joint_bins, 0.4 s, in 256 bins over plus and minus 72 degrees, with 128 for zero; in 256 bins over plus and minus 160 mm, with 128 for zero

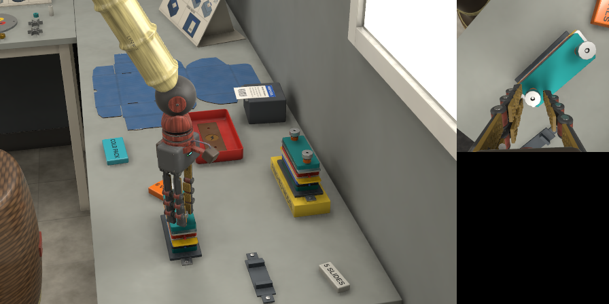R joints 3 12 42 99 0 27 -143, 512 -28 111, 0 0 -100, 65 76 0, 35. Torso joints 292. Base. Camera 361 -1373 1059, 16 84 -51, 98 -19 -1

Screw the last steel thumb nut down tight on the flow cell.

128 128 128 128 128 128 107 38 128 128 128 128
